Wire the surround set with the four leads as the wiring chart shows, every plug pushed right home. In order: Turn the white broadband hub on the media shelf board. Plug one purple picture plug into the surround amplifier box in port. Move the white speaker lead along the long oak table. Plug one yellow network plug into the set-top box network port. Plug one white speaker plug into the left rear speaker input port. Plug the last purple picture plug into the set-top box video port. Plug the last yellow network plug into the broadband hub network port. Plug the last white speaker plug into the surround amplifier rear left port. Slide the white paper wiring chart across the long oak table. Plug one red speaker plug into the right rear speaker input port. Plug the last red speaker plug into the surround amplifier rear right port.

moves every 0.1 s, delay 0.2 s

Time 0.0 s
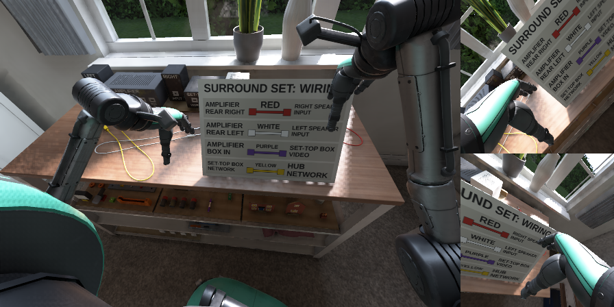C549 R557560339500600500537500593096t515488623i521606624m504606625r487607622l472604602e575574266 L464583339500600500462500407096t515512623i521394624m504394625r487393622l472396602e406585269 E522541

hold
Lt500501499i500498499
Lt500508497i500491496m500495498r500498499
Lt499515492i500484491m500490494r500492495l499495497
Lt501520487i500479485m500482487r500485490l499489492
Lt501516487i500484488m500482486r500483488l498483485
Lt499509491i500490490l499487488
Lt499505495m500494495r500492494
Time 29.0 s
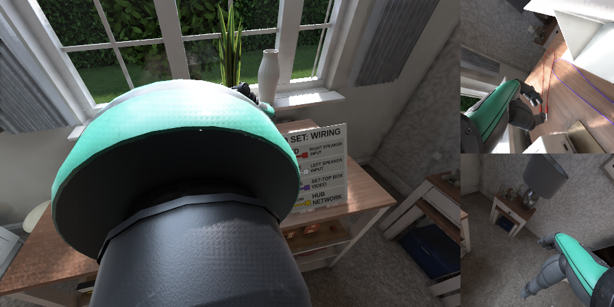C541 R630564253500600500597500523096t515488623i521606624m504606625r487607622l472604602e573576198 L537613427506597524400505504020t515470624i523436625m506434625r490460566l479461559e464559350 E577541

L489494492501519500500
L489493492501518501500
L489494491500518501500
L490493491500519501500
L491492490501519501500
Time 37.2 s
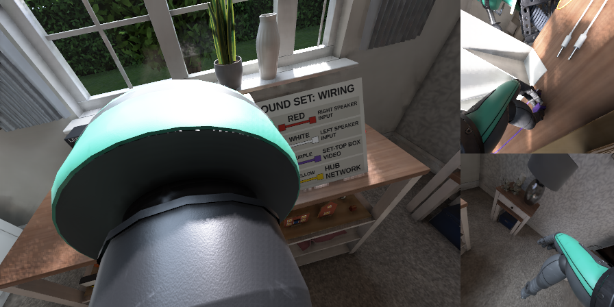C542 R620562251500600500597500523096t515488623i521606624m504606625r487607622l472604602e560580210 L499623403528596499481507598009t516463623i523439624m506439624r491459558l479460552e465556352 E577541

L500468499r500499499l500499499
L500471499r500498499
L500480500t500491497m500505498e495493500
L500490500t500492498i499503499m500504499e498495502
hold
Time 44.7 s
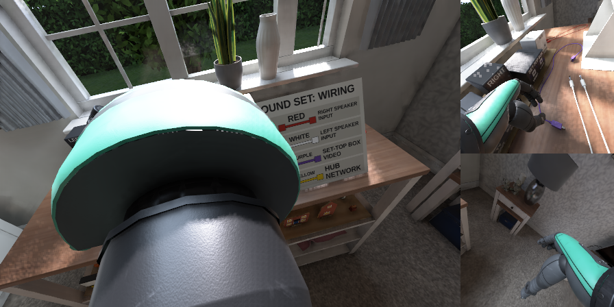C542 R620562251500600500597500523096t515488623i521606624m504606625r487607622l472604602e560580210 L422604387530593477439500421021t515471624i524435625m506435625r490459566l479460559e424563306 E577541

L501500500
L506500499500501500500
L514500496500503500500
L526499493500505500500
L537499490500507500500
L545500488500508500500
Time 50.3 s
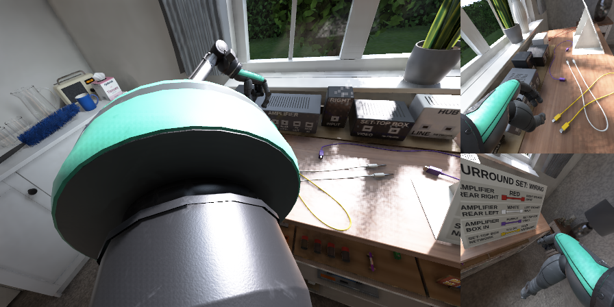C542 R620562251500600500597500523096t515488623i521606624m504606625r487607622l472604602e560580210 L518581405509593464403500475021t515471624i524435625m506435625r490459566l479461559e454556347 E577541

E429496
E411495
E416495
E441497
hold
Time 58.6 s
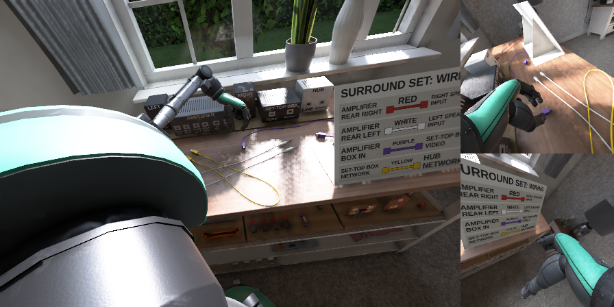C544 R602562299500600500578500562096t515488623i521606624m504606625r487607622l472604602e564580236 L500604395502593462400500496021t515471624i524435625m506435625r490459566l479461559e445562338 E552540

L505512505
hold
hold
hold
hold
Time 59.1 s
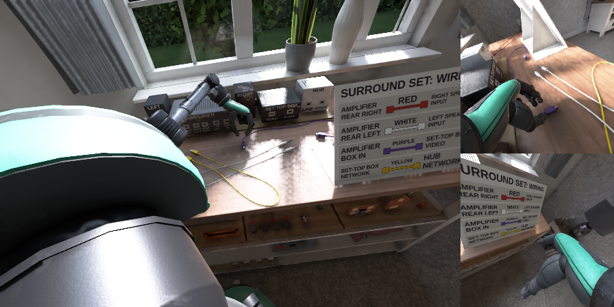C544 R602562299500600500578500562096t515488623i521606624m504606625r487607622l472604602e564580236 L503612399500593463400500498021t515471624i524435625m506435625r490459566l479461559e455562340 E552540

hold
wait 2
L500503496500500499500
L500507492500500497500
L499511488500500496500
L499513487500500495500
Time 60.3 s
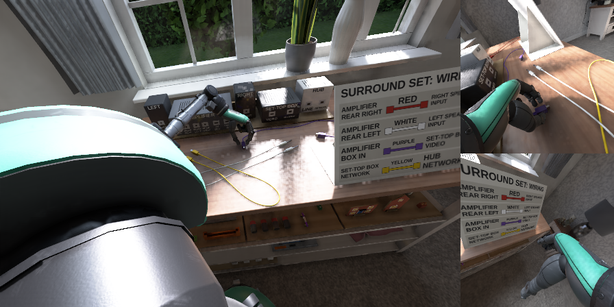C544 R602562299500600500578500562096t515488623i521606624m504606625r487607622l472604602e564580236 L503619393507593463400506498021t515471624i524435625m506435625r490459566l479461559e449568336 E552540

L500506500
Lt500501501m500499501
L499504500i500499500
Lt500496499i500501500m500501500r500500499l500500499
Lt500491498i499504499m499503499r500500497l501500497
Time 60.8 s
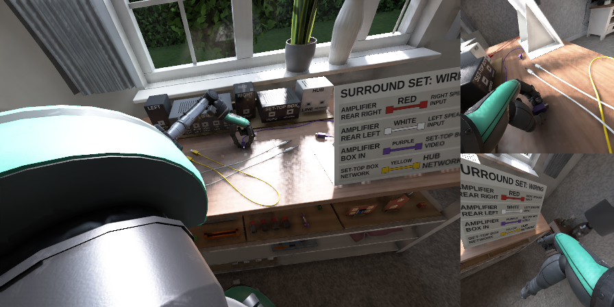C544 R602562299500600500578500562096t515488623i521606624m504606625r487607622l472604602e564580236 L503622393507593463400507498020t515471624i524435625m507436624r490459566l479461559e450569336 E552540

Lm499504499
L498502500t501489497i499506499m499506499r500500497l501499497
L498499500t501490497i499506499m500506499r500500497
L498499500t501490497i499507499m500506499r500500497l500500498
Lt501489496i499507498m500506498r500500497l500500498
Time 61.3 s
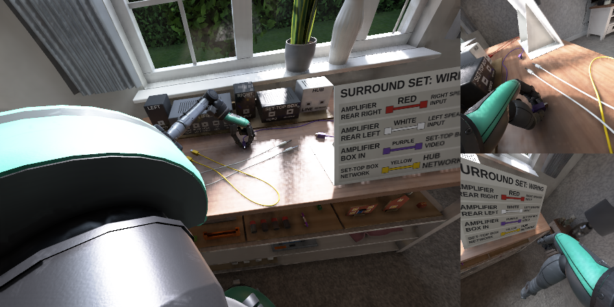C544 R602562299500600500578500562096t515488623i521606624m504606625r487607622l472604602e564580236 L503622393507593463400507498010t515464623i523438625m506438624r490459562l479461556e450569336 E552540

Lt501494498i500505499m500504499l500499498
Lr500499497l500499498
Ll500499498
R500500500 Lt501492498r500499498
L500499500
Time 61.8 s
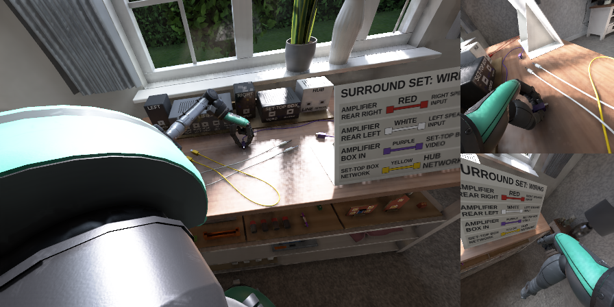C544 R602562299500600500578500562096t515488623i521606624m504606625r487607622l472604602e564580236 L503622393507593463400507498010t515464623i523439625m507439624r490459558l479460553e449569336 E552540

L500493500
L500485500m499505499r499499499l500499499
L500474500
L500468500
L500471500
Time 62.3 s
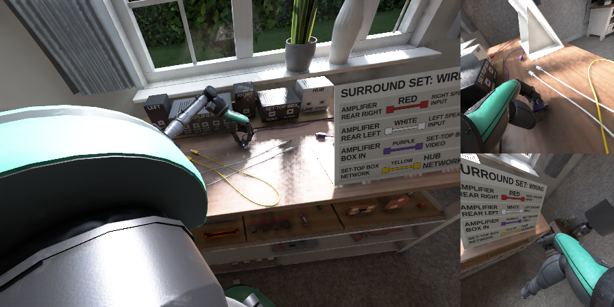C544 R602562299500600500578500562096t515488623i521606624m504606625r487607622l472604602e564580236 L503617393507593463400507498010t515464623i524439625m506440625r490458556l478458551e448568336 E552540

L500479500t501491497i499506498
L500489500
hold
hold
hold
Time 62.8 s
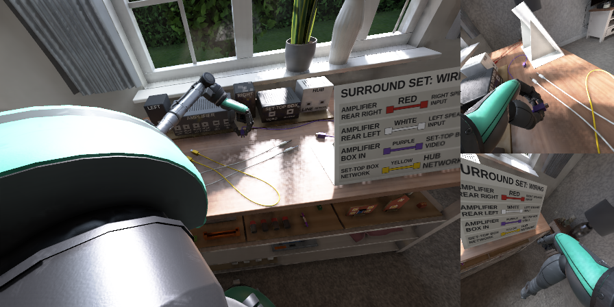C544 R602562299500600500578500562096t515488623i521606624m504606625r487607622l472604602e564580236 L503607393507593463400506498010t515465623i523440625m506440625r490458556l478458551e445565336 E552540

L499499499499498500500
L499499500498494501500
L497499501497490503500
L496499501496486504500e484498495
L495498501495483505500
L494498500495483505500
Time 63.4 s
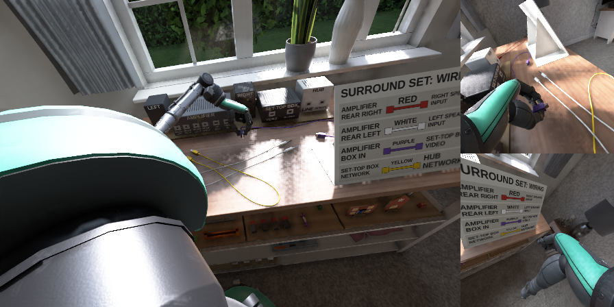C544 R602562299500600500578500562096t515488623i521606624m504606625r487607622l472604602e564580236 L502606393509591460401502484010t515465623i523440625m506440625r490458556l478458551e441565335 E552540

L494498500495483505500
L495499501495482505500
L495498501494482505500
L495498501494483505500
L494498500495483505500
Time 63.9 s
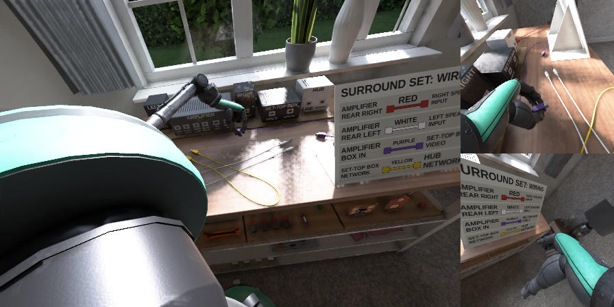C545 R602561299500600500578500562096t515488623i521606624m504606625r487607622l472604602e564580236 L500606393513588455410491457010t515464623i523440625m506440625r490458556l478458551e434564332 E552540

L494499500495483505500
L495499500495483505500
L495498501495483505500
L495498501495483505500i499505499m500506498
L495498500494483505500
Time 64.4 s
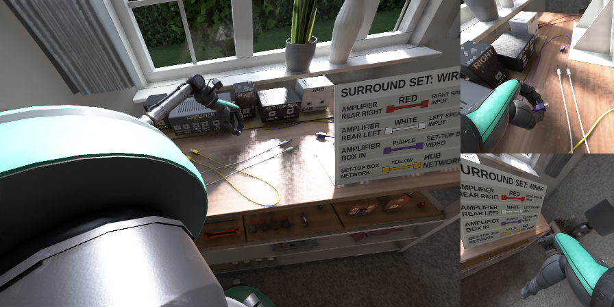C545 R602561299500600500578500562096t515488623i521606624m504606625r487607622l472604602e564580236 L497605394521585452432477430010t515464623i523440625m506440625r490458556l478458551e427561328 E552540

L495498500494483505500
L494498500495482505500
L494499500495482506500
L495499500494483505500e494492499
L495498500494483505500
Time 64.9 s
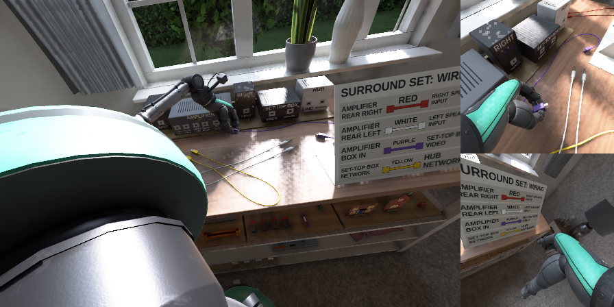C545 R602561299500600500578500562096t515488623i521606624m504606625r487607622l472604602e564580236 L494604394528583451461464416009t515465623i523440625m506440625r490458556l478458551e423560326 E552540

L495498500495483505500
L495498500495483505500
L495499500494483505500
L495499500494483503500
L495500500494485501500
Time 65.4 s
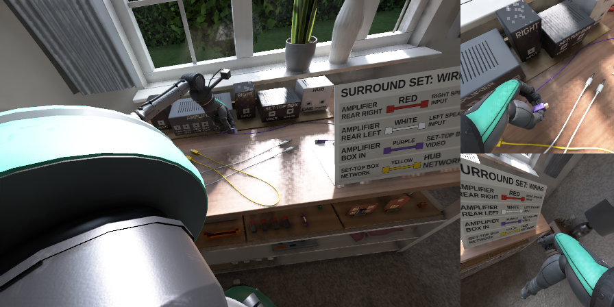C544 R602561299500600500578500562096t515488623i521606624m504606625r487607622l472604602e564580236 L492603394536581453489454412009t515465623i523440625m506440625r490458556l478458551e421557326 E552540

L497500500496491500500
L499500500
hold
L500500500500500500500
L500500500499499499500
L498500500497493497500
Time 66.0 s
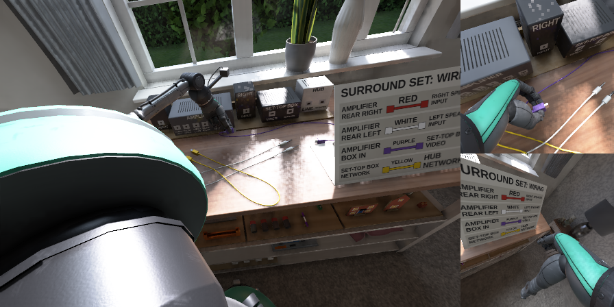C545 R602561299500600500578500562096t515488623i521606624m504606625r487607622l472604602e564580236 L491603394542578454505448415009t515465623i523440625m506440625r490458556l478458551e421557326 E552540

L496502501494488494500
L496503501492485492500
L496502501492485492500
L496502500492485492500
L496503500492485492500
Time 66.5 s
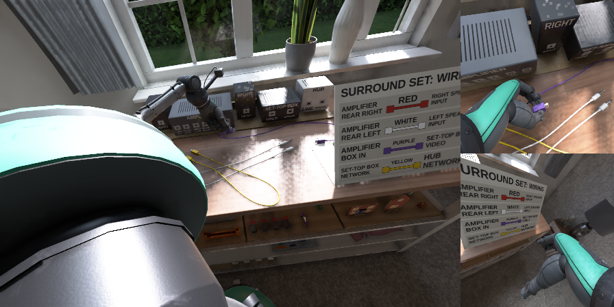C544 R602561299500600500578500562096t515488623i521606624m504606625r487607622l472604602e564580236 L490604395555571456513440421009t515465623i523440625m506440625r490458556l478458551e421561324 E552540

L497504501492484492500
L497503501492484492500
L497503500492485492500e498508491
L496503500492485492500
L496502500493485492500t500492498m500506497
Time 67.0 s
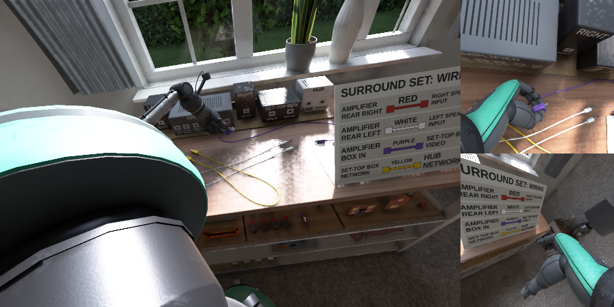C545 R602561299500600500578500562096t515488623i521606624m504606625r487607622l472604602e564580236 L489605395577554466525426438009t515465623i523440625m506440625r490458556l478458551e420568318 E552540

L497503500492485492500
L497503500492485492500
L498503500492485492500
L498503499492485492500
L498503499492485492500
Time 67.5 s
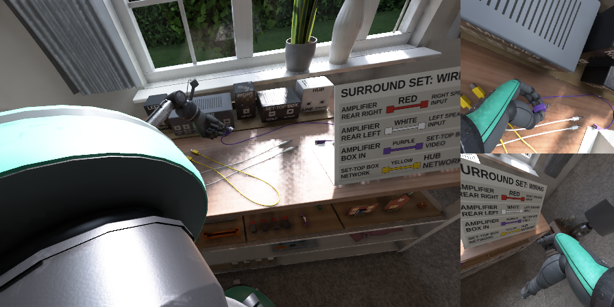C544 R602562299500600500578500562096t515488623i521606624m504606625r487607622l472604602e564580236 L488606396591538484528414457010t515466624i523440625m507441625r490458556l478458551e420573312 E552540

L497503499492485492500
L497502499493484492500t501490497
L498502499493484492500
L499502499492485492500
L498503500492485492500
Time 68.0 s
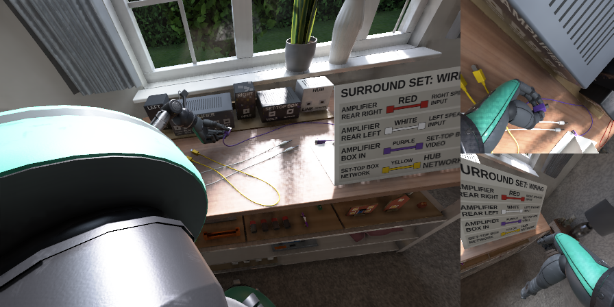C544 R602562299500600500578500562096t515488623i521606624m504606625r487607622l472604602e564580236 L487607397597523507524405478010t515465624i523440625m507441625r490458556l478458551e421579305 E552540

L498503500492485492500
L499503499493485492500e501508487
L499502499493486492500
L499501499495490494500
L500500499497493496500
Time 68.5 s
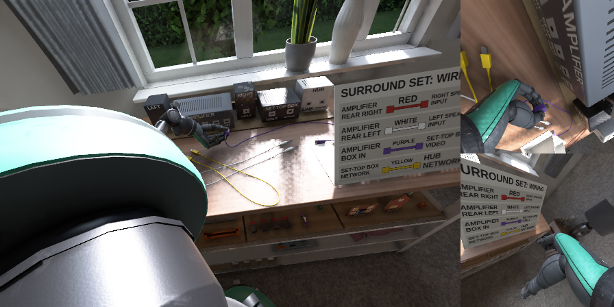C544 R602562299500600500578500562096t515488623i521606624m504606625r487607622l472604602e564580236 L486608398595512529514401495010t515465624i523440625m507441624r490458556l478458551e422583300 E552540

L500500500
L499501500499499500500
L500500500
hold
L500500500
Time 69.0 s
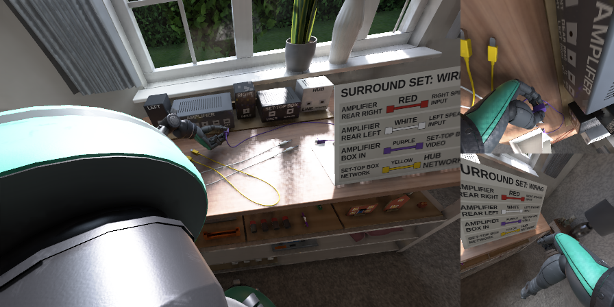C544 R602561299500600500578500562096t515488623i521606624m504606625r487607622l472604602e564580236 L486608398592509539508400503010t515465624i523440625m507441624r490458556l478458551e422585297 E552540

L500500504
L500501508
L500503515501500500500
L500505521502501500500
L500506523
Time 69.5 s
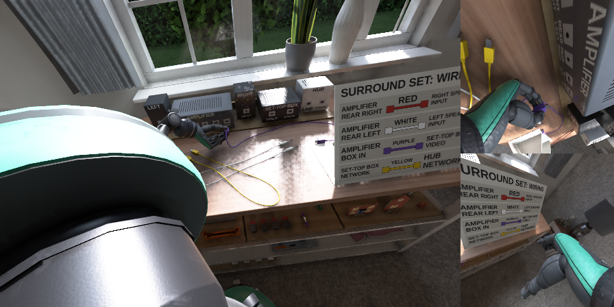C544 R602561299500600500578500562096t515488623i521606624m504606625r487607622l472604602e564580236 L486609401592509538508400502010t515465624i523440625m507441624r490458556l478458551e423585300 E552540

L499505523501500500500t501489497
L499504519t501488496i500505498m499506497
L499502514t502486496i499506498m499507497
L500502509t501488496i499505498m499506497
L500500505t501491497i499504499m500505498
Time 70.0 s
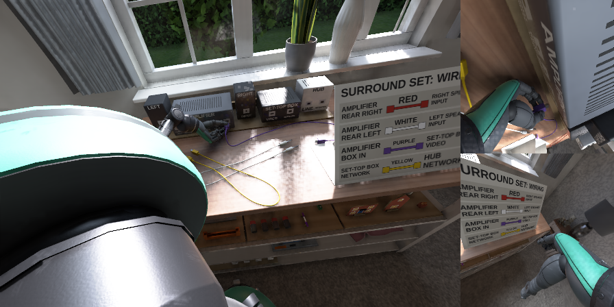C545 R602561299500600500578500562096t515488623i521606624m504606625r487607622l472604602e564580236 L486612411592508538508400500009t515465624i523440625m506441624r490458556l478458551e427583308 E552540

L500500502
hold
Lm500504498
hold
hold
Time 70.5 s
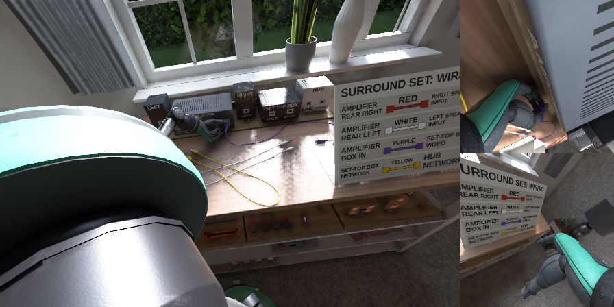C544 R602561299500600500578500562096t515488623i521606624m504606625r487607622l472604602e564580236 L486612414592508538508400500010t516465624i523440625m506441624r490458556l478458551e428583311 E552540

L499499501501500500500
L499499502
L499499504501500500500
L499499506
L499499505
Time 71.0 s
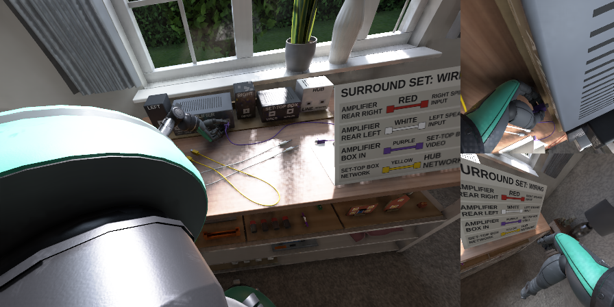C544 R602561299500600500578500562096t515488623i521606624m504606625r487607622l472604602e564580236 L486612415592507538508400499010t516465624i523440625m507441624r490458556l478458551e429582311 E552540

L499499503
hold
Lt500489497i500505498m499505498
Lt500487496i500506498m499506498
Lt500486495i499507497m500507497
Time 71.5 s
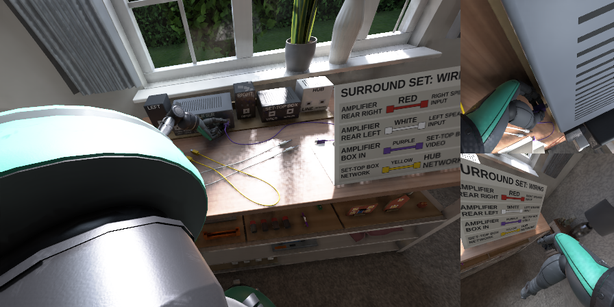C544 R602561299500600500578500562096t515488623i521606624m504606625r487607622l472604602e564580236 L485612416592507538508400499010t515465624i523440625m506441624r490458556l478458551e429582313 E552540

L500499501501500500500t501486495m500507497
L500500502
hold
hold
L500499503
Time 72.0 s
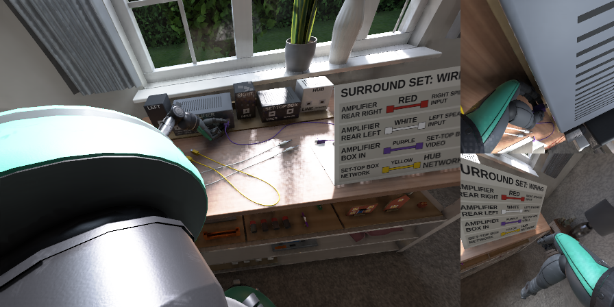C544 R602561299500600500578500562096t515488623i521606624m504606625r487607622l472604602e564580236 L485612416592507538508400498009t515465624i523440625m506441624r490458556l478458551e429582313 E552540

hold
L499498502
hold
L498498503
hold
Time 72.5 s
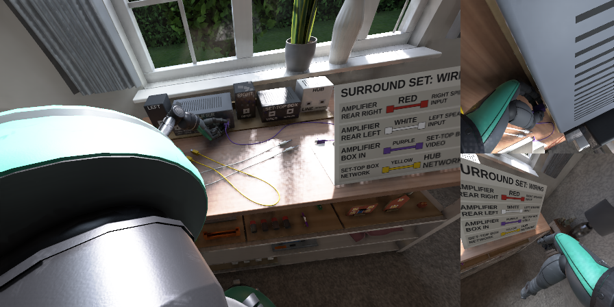C544 R602561299500600500578500562096t515488623i521606624m504606625r487607622l472604602e564580236 L485612416592507537508400499009t514465624i523440625m506441624r490458556l478458551e430582313 E552540

L499499503
hold
hold
hold
L499498504t504476490i499512496m499512494l500500501
L499498505t506466482i498517493m499517491
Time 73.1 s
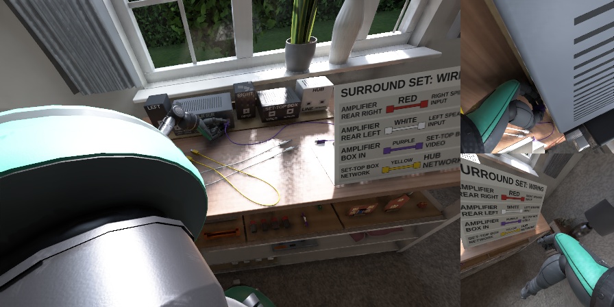C544 R602561299500600500578500562096t515488623i521606624m504606625r487607622l472604602e564580236 L485612417592507537508400498009t514465624i523440625m506441624r490458556l478458551e430582313 E552540

L499497506t507465482i498518493
L499496507m499518491l501500500
L499496508
L499495509i496518492
hold
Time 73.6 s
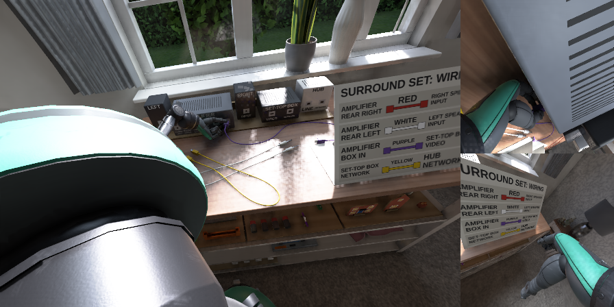C544 R602561299500600500578500562096t515488623i521606624m504606625r487607622l472604602e564580236 L485612418593508537509400499007t514463623i525440625m504441624r490457556l478458551e430581314 E552540

hold
hold
L499497504t507472487i498516494m503514493r500499499l500500499
L499498501t506480492i498512496m503511495
L499498499t504488496i499508497m503507497
L499499498t503492498i499506498m501505498
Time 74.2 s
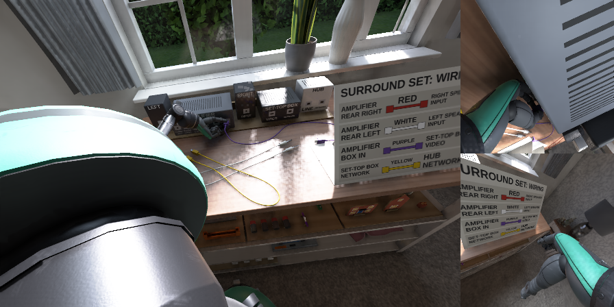C544 R602561299500600500578500562096t515488623i521606624m504606625r487607622l472604602e564580237 L485612418593508537509400499008t514464623i524440625m504441624r490457556l478458551e430581315 E552540

L500499497t502495499i499505498m500503499
L500499496t501496499i499504499m500502500l500500501
L500500495t500497499i499503499m500501500r500501501l501501501
L500500494t498498499i500503499r500501503l501501502
L500500495t498499500m500501500r500501503l501501503
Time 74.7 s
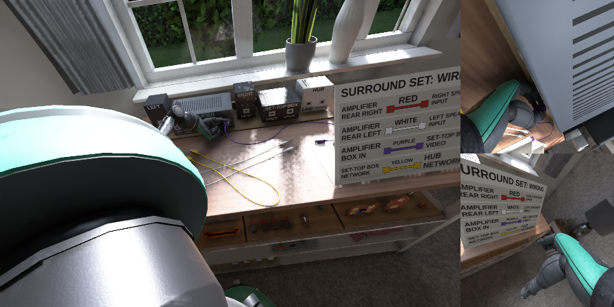C545 R602562299500600500578500562096t515488623i521606624m504606625r487607622l472604602e564580236 L485612416592507538508400498010t517466624i523439625m506441625r490457556l478458551e429582312 E552540

Li500502500m500500499r500501503l501501503
Lt499499500i500501500m500499500r500501503l501501503
Lr500501503
Ll500500502
Lm500501500r500500502
